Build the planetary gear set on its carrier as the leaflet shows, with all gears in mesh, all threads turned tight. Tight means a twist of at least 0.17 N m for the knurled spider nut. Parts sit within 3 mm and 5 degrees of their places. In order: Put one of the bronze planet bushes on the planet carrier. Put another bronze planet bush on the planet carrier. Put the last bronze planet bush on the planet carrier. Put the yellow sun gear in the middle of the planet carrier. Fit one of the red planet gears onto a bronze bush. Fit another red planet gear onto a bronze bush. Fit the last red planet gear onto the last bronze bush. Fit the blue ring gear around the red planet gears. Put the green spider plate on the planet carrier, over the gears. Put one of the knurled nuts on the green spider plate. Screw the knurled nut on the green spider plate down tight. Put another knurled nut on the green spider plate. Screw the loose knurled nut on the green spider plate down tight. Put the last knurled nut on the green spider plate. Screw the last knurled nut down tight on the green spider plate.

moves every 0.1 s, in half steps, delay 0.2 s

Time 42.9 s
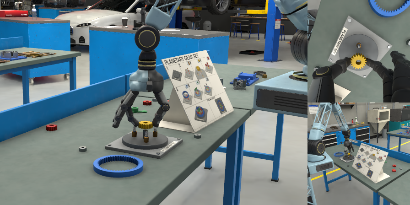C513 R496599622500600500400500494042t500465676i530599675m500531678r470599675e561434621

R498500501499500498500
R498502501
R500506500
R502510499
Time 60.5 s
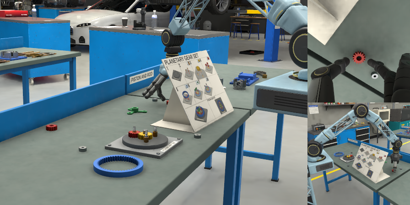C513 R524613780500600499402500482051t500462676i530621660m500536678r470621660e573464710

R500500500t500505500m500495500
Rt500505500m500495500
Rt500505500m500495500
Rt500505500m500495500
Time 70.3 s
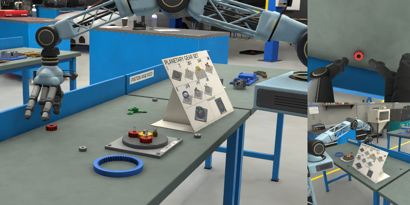C513 R408604662501600500478500402058t500458676i530622660m500540678r470625657e518499653

R503504501t500501500i500503497m500498500
R503524501500498500500t500504500m500495500
R503544501500496500500
R503554501500496500500t500505500m500495500
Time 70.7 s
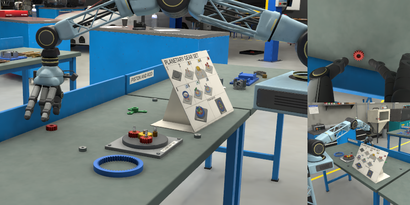C513 R408605662500600500478500403058t500458676i530622660m500539678r470625657e518499653

R501546502t500504500m500495500
R501526502t500505500m500495500
Rt500505500m500495500
Rt500505500m500495500
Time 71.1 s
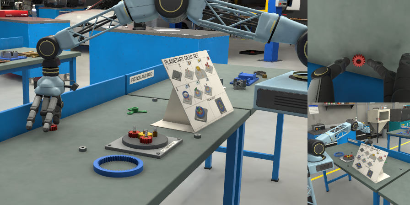C513 R409615662500600500480500402048t500462676i530621660m500533678r470625657e517504654

Rt500504500m500495500
Rt500504500m500495500
Rt500502500m500496499r500499501
Rt500506499i500501499m500490497r500495505
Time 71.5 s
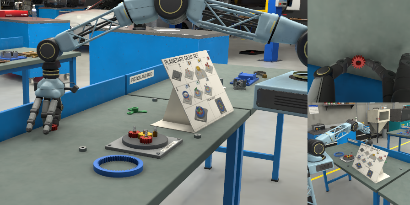C513 R409616662500600500480500402038t500468676i530621660m500529678r470625657e517504654

Rt500510497i500497503m500483494r500493506
Rt500511496i500493505m500483494r500493506
Rt500512497i500492506m500482495r500492506
Ri500492506r500492506
Ri500492505r500492506
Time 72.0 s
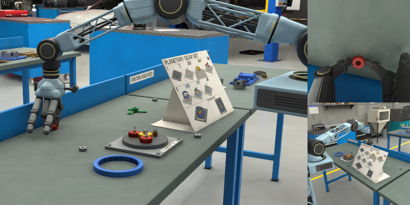C513 R409616663500600500480500402035t500469675i530617664m500527677r470619662e517505654

R500496500i500493504r500492505
R500476500r500492505
R504450498500498500500i500494503r500493504
R515424494500490500500i500493504m500482494r500493504
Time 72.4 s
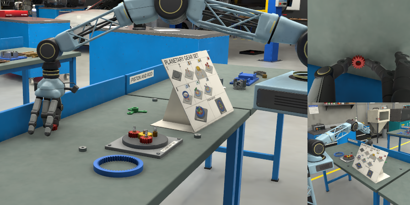C513 R409616663500600500480500402034t500469676i530606671m500527678r470610669e517504654

R531414491500482500500
R554430483499478498500i500495502r500495502
R573454476499478498500
R586478469499478498500i500497501r500497501
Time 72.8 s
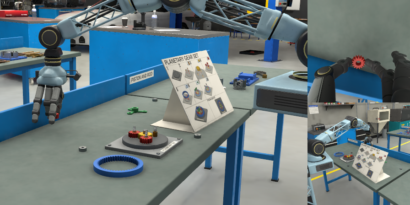C513 R412602661499600500487500401034t500469676i530600674m500527678r470601674e521492655

R595490467499478498500i500498501r500496502
R602496466499478498500
R600498467499478498500
R600500467499478498500
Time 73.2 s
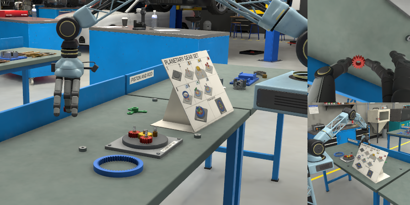C513 R430596655500600500504500400034t500469676i530596676m500527678r470597675e532471656

R599500465498476496500
R599498465498476496500
R598498468499478498500
R598500468499478498500
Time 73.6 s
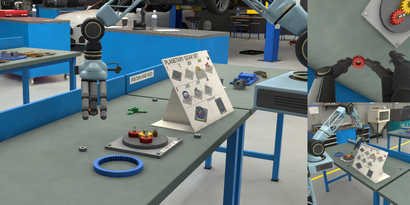C513 R451596647500600500521500402034t500469676i530595676m500527678r470594677e543455656

R600500467499478498500
R600498467499478498500
R599498465498476496500e544460484
R597500466500476496500e541462483
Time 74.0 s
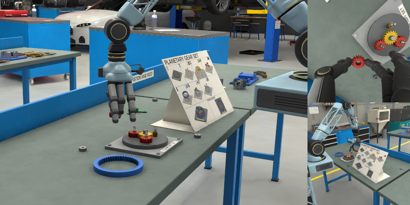C513 R473596640500600500537500407034t500469676i530595676m500527678r470594677e553444655

R597502466501478497500
R591508471499480498500
R580518472499480498500
R550532483499486498500
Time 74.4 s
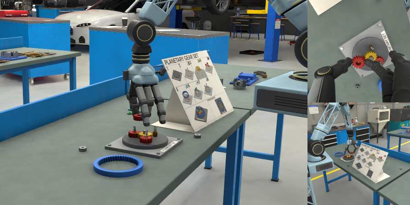C513 R494596633501600500553500415034t500469676i530595676m500527678r470594677e563435652

R519540493
R503530501
hold
hold
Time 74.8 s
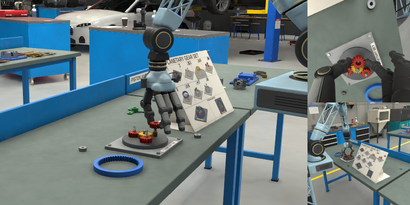C513 R506602628501600500561499421034t500469676i530595676m500527678r470594677e563435650

hold
R497502499498502501500
R499502498497502504500
R499504498
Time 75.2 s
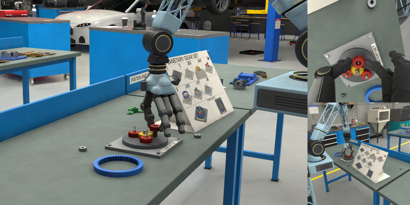C513 R506603629502600500561499421034t500469676i530595676m500527678r470594677e562436650

R500506500
R500508500
R500510500
R500512500
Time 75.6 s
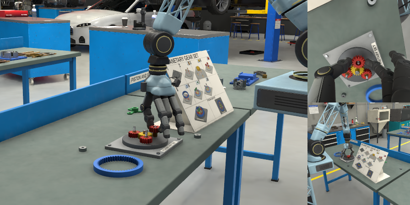C513 R505605628500600498560499420034t500469676i530595676m500527678r470594677e561436651

R500514500
R500514500
R500512500
hold
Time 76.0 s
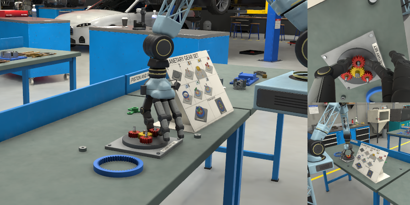C513 R505607628500600498560499420034t500469676i530595676m500527678r470594677e559438650

R500502500
hold
hold
Rt500506499m500491498
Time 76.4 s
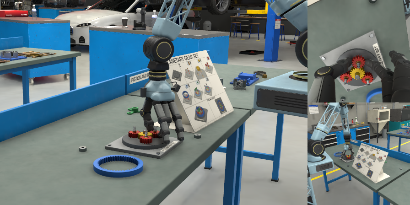C513 R505609628500600499560499420034t500469676i530595676m500527678r470594677e558438650

R500500500t500499500m500499500
Rm500501500
Rt500499500
R501500502m500501500
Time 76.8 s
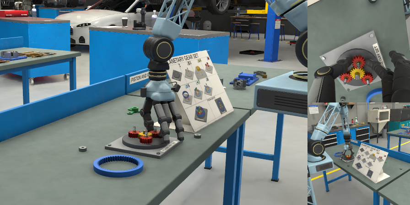C513 R505609628500600499560499420037t500468676i530595676m500528679r470594677e558438650

R500496500t500499500
R499484498t500495500i500502499m500505500r500502499
R498470496t500490499i500515492m500510499r500516491
R495456487t500488500i500519489m500512500r500517491
R490450476t500488500i500522486m500511500r500516490
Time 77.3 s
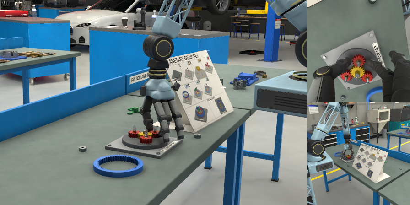C513 R505607628500600499560499420043t500465676i530596676m500532679r470595676e559438650

R484458461500504500500t500489500i500516489m500511500r500516489
R479470450500508500500t500488500i500510492m500511500r500513490
R473482444500508500500t500488500i500505496m500511500r500509492
R473492439502508499500t500488500i500504497m500511500
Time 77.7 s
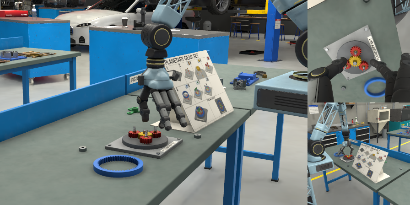C513 R503597622500600499559499419070t500452676i530621660m500545678r470618663e564433648

R473498439500508500500t500488500m500512500r500505496
R473500439500508500500t500488500m500512500r500503497
R474500441500508500500t500487500i500501499m500512500e479512459
R473500439500508500500t500487500m500511500r500505496
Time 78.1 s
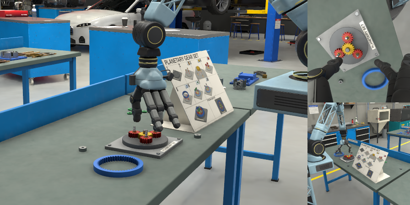C513 R496596609500600499554499416098t500438676i530624658m500559679r470621661e561434641

R472500438500508500500t500487500m500511500r500505496
R473498439500508500500t500488500m500511500
R474500441500508500500t500487500m500511500r500503497
R476500440501508502500t500489500m500511499
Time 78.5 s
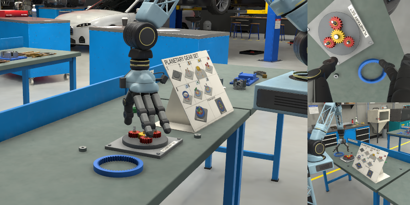C513 R491596596501600500548499412127t500424676i530623658m500574679r470623659e556437633

R474502441499508503500t500492501m500511499
R474506441498508501500t500496501
R474514441500508500500t500496500
R475520443500508500500t500497499
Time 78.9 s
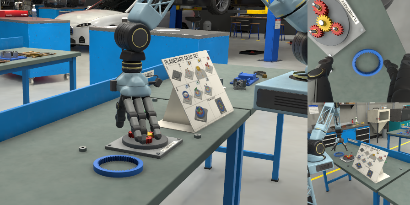C513 R485596583500600500542500409152t500411677i530623658m500588678r470624657e552441625

R479526450500506500500
R482530460501506502500
R487528471
R494522480498502501500
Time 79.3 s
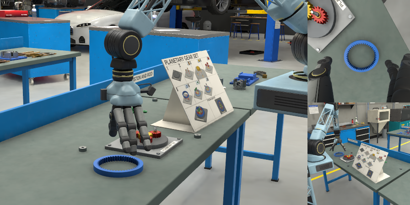C513 R480601571501600500537500407152t500408676i530623658m500590678r470625657e546447618

R496510493498502501500
hold
hold
R503500501
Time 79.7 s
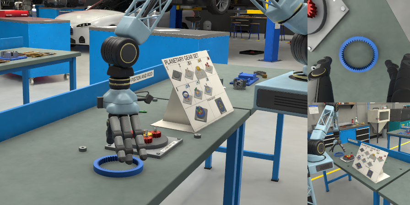C513 R478605568500600500535500406152t500408676i530623658m500590678r470625657e543451614

R501504502
R498522501
R496542502
R497550504
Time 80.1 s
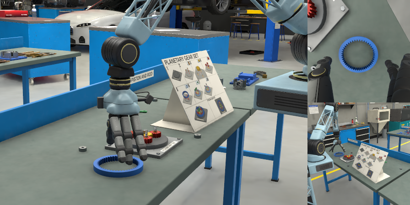C513 R478606568500600500535500406152t500408676i530623658m500590678r470625657e543451614

R499542503
R502524499
hold
hold
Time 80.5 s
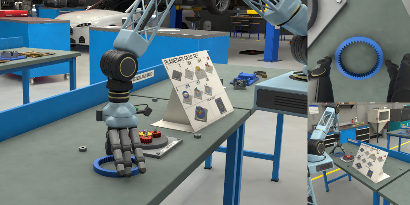C513 R478615568500600500535500406152t500408676i530623658m500590678r470625657e538457612

R501498502
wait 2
R500500500t500504500m500496500
R500502500t500505500m500494500
Rt500505500m500494500
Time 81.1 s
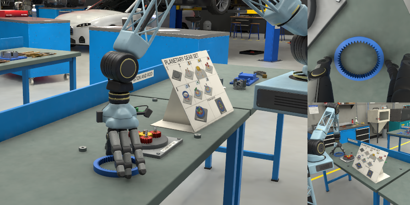C513 R478615568500600500535500406152t500408676i530623658m500590678r470625657e538457612

Rt500504500m500495500
Rt500504500m500495500
Rm500499500
Rt500503499
Rt500501501i500501499m500493502r500499501
Rt500506503i500498502m500483504r500494505
Rt500512504i500494505m500474504r500493506
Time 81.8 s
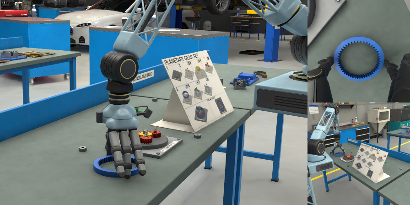C513 R478616568500600500535500407144t500416676i530623658m500583677r470625657e538457612

Rt500514504i500491507m500475504r500492506
Rt500515503i500491507r500492506
Ri500494504r500492506
Ri500497502r500492505
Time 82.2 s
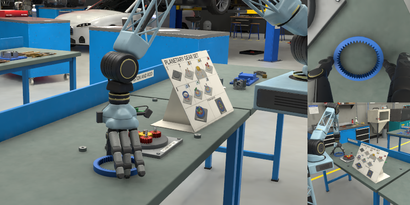C513 R478616568500600500536500407140t500416677i530614666m500580678r470617663e538457612

R500496500t500514503m500476503r500492505
R500476500r500492505
R502452504r500492505
R506422512i500502498r500492505
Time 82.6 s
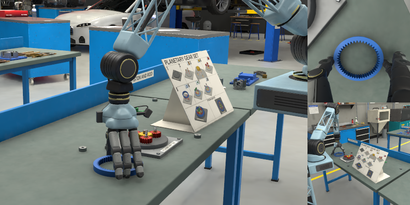C513 R478615568500600500535500406140t500416677i530606672m500580678r470607670e538457612

R511406530
R519420558e551442539
R528448580500498500500
R532474594
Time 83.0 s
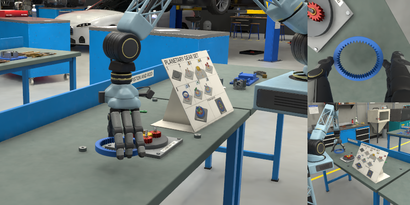C513 R479600573500600500536500407140t500416676i530603674m500579678r470599675e545448617

R533488600
R534496602
R534498602500498500500
R536498601
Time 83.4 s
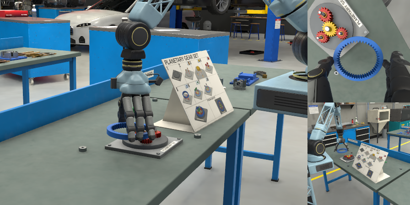C513 R486595593499600500537500407140t500416676i530602674m500579678r470598675e554439627

R535498599
R531508590
R527520574
R516534544
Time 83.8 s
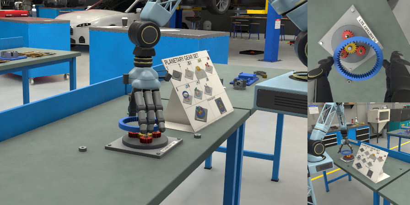C513 R494596614499600499537500407140t500416676i530602674m500579678r470598675e560435639

R506538515
R500524500
hold
R502494499
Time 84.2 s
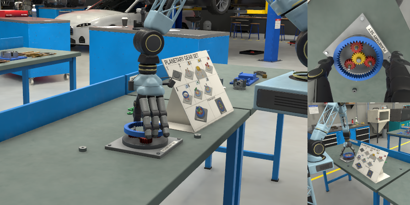C513 R497604622500600499537500407140t500416676i530602674m500579678r470598675e558437644

hold
hold
R499498498500498500500
R499500498
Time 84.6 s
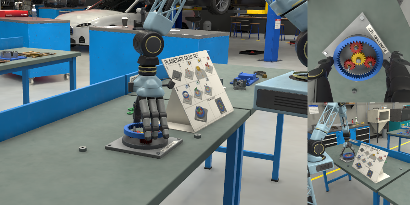C513 R496604622499600500537500407140t500416676i530602674m500579678r470598675e557438643

R499500498
R500500500
R501500502
R500504500
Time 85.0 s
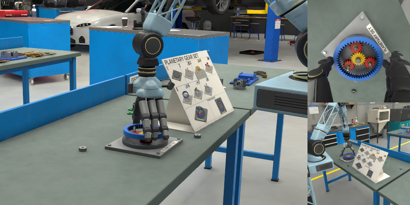C513 R496605621500600500538500408140t500416676i530602674m500579678r470598675e557438643

R500508500
R500512500
R501510502
R501508502
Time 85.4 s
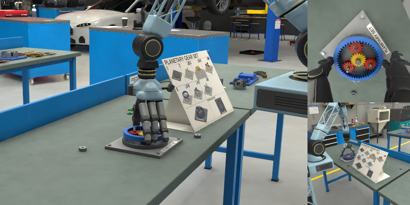C513 R496607622500600500538500408140t500416676i530602674m500579678r470598675e555440643

R502504499
hold
hold
hold
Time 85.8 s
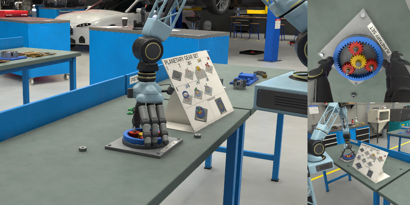C513 R496609622499600500538500408140t500416676i530602674m500579678r470598675e554441643

R500500500t500508502i500503498m500489502
Rt500501500i500501500m500500501
Rt500499500m500501500
R502498499
Rt500499500m500500501
R500494500t500499500m500501500r500502499
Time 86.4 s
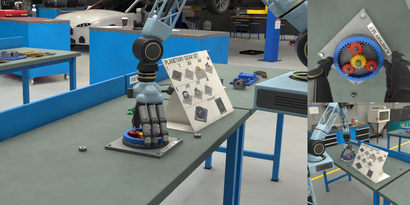C513 R496609622499600499538500408144t500414676i530602674m500581678r470598675e554441643

R500478500t500495500i500505497m500506500r500506497
R501462502t500494500i500513491m500508499r500515491
R501470502i500515489r500515491
R500488500t500499500i500510493m500503500r500513491
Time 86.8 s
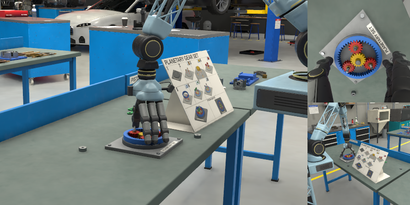C513 R496606621499600500538500408151t500410676i530605672m500585678r470602674e555440643

Ri500511491r500510492
Ri500508493r500508493
R502496504t500502500i500507494m500497500r500508493
R497480513500504500500t500505500m500494500
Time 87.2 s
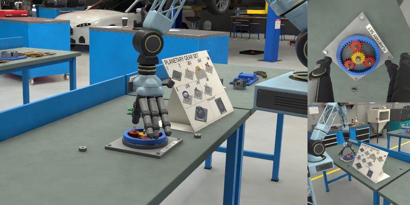C513 R496603621499600500538500408152t500408676i530620661m500590678r470618663e558438644

R494464523500508500500t500508500m500491500
R489464544500518500500t500510500m500491500
R484474560499526498500t500511500m500490500e514492515
R481486568499530498500t500509500m500490500e506498515
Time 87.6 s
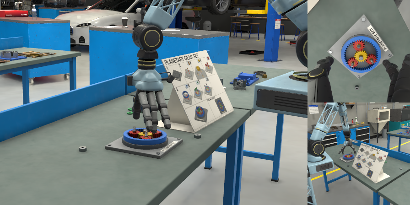C513 R495598625499600500534500406144t500414676i530625656m500582678r470624657e561436645

R482492570500532500500t500507500m500489500e501502520
R481498573503532501500t500506500m500489500e498506521
R480500571502530499500t500506500m500489500e496508522
R479500569500530500500t500507500m500489500e495510521
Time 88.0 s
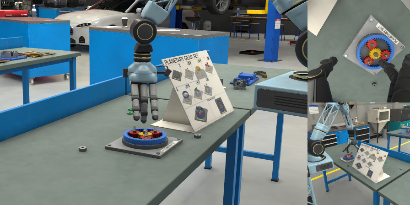C513 R492595640500600499512499401121t500425676i530625657m500569678r470624657e563435649

R482500570500530500500t500508499m500489500
R483500572500530500500t500508499m500489500
R482500570501530502500t500509500m500488500
R482500570501532502500t500509500m500488500
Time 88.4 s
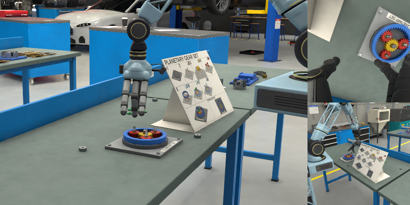C513 R488595655500600500489500401099t500433676i530625657m500555678r470624657e562437654

R485500571500530500500t500509500m500488500
R485500571500530500500t500509500m500489500
R487498572502530499500t500509500m500495500
R491498570502530499500t500509500m500495500
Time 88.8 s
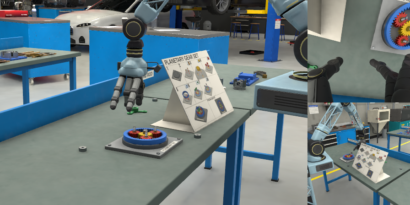C513 R484596670500600499466499406075t500443676i530625657m500541678r470624657e560439659

R493500573501530502500t500510500
R496502574501530502500t500511500
R499500572500532500500t500507500
R500498570500532500500t500503499i500499501m500494498r500499501
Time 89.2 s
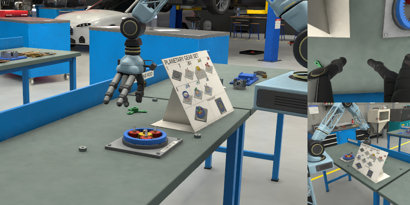C513 R482595686500600500445500416059t500453676i530625657m500536678r470624657e559442664

R502500573500530500500t500501500m500500499r500501500
R503500575503530501500t500504500m500501500
R502500573501530502500t500503500m500498500r500499500
R504498572500530500500t500508499i500497503m500489498r500496503
